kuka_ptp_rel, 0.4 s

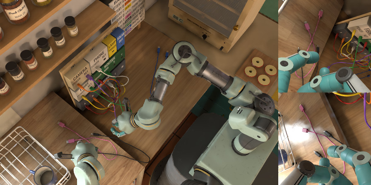R joints 106 -4 -100 107 -144 85 69, 475 178 196, 56 31 -77, -68 -34 -64, 21, tips 0 28 102, 12 7 147, -12 7 146. L joints 118 78 -96 121 -111 81 -1, 485 338 298, 58 -26 -77, 70 -32 64, 28, tips 0 -29 102, 16 -9 146, -16 -10 147. Torso joints 389. Base. Camera 148 435 1333, 27 -36 -89, -77 -64 2

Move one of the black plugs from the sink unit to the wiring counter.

R: PTP_REL {A1 -7.39, A2 -2.53, A3 -4.66, A4 -7.06, A5 -5.21, A6 -5.19, A7 0.23}
R: GRIP(20.9)
R: SET_thumb({thumb_x 0.0, thumb_y -0.3, thumb_z -2.1})
L: PTP_REL {A1 0.08, A2 0.01, A3 0.04, A4 0.06, A5 0.00, A6 0.10, A7 0.01}
L: GRIP(28.2)
